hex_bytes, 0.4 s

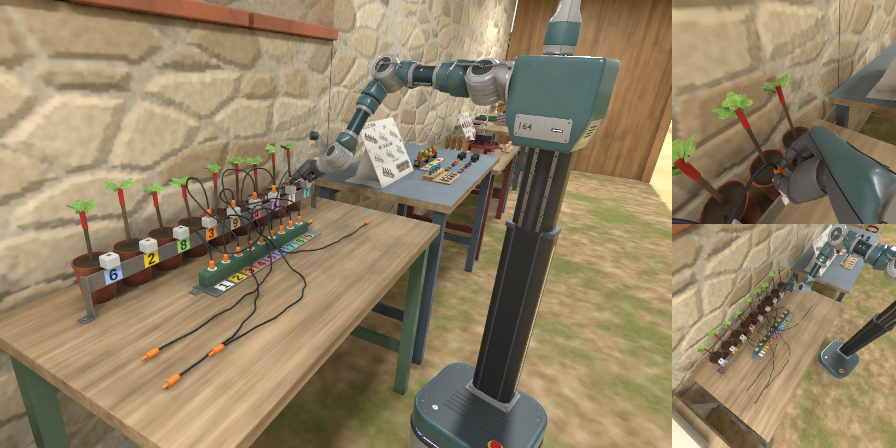R -135 400 1426, -77 64 -1, -2 0 100, 0, tips 15 38 123, 16 59 125, 7 45 63, -10 43 57, -22 41 51. Base. Camera 558, 2 37 93, 100 -6 0

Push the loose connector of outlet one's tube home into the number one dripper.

79A80282A800800800FFB8008217E37FE7D87E68008008008048017F4800800800800800800
